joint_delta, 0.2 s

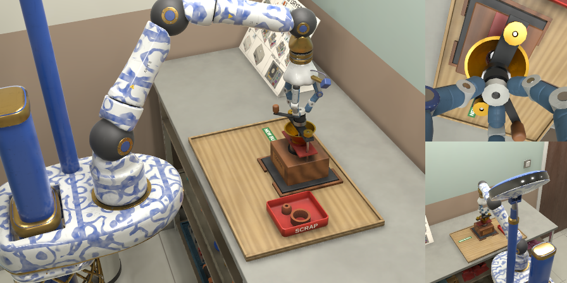R joints -30 34 -47 79 25 77 171, 570 2 225, 1 0 -100, -99 15 0, 24, tips 0 -21 147, 17 11 147, -15 9 147. Torso joints 573. Base. Camera -11 -1308 1115, 20 80 -57, 96 -28 -6

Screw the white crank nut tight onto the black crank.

R515493525496485499401502t500498499i502501499m500501500 B500500500
